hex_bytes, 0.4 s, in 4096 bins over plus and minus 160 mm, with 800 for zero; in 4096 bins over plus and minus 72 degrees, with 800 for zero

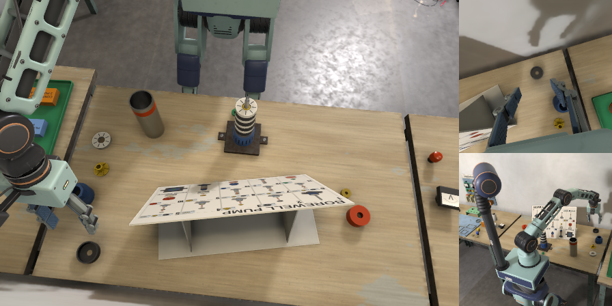R -324 636 117, -3 96 -28, -99 0 12, 75. Base. Camera 784, 1 92 40, 100 -1 0

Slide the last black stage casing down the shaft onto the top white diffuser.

8C787DB678288487B1742800800800
